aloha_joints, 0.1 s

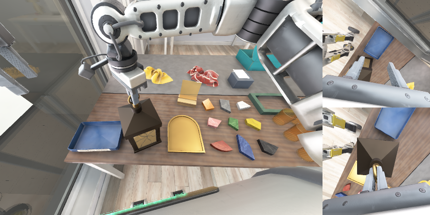R joints 105 11 -95 97 -76 86 -36, 381 24 1077, 0 0 -100, 86 51 0, 7. L joints 129 58 -107 107 114 -100 -30, 393 266 1182, 0 0 -100, 98 20 0, 60. Torso joints 472. Base. Head -11 50. Camera 115 -15 1340, 62 -13 -77, -20 -98 0
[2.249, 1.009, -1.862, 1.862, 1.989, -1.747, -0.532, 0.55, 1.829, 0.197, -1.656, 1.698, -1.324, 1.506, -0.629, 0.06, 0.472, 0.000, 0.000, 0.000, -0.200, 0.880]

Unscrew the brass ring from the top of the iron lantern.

[2.249, 1.009, -1.862, 1.861, 1.989, -1.748, -0.532, 0.55, 1.787, 0.200, -1.617, 1.699, -1.361, 1.541, -1.161, 0.00, 0.472, 0.000, 0.000, 0.000, -0.200, 0.879]
